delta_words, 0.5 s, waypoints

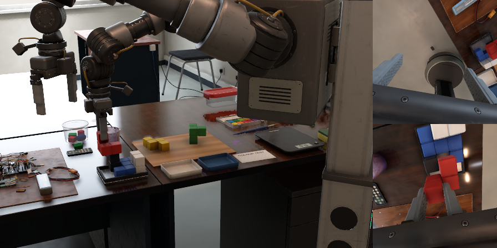R -261 486 1354, 0 100 0, 40 0 -92, 29. L -319 318 1114, 0 100 0, 41 0 91, 110. Base. Camera 621, 0 32 95, 100 1 0

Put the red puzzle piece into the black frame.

R left 1 down 31 close 28 L right 0 B500500500
